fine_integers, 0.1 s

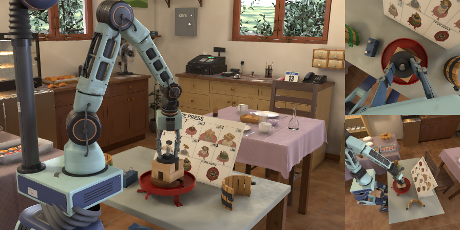R 415 -49 179, 18 17 -97, 70 -72 0, 52. Base. Camera -727 -914 674, 78 58 -23, 60 -80 1
41457,-4873,17880,-28046,-11433,-3550,5212,0,0,0

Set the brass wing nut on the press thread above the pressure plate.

41444,-4873,18176,-28061,-11432,-3558,5209,-21,15,0
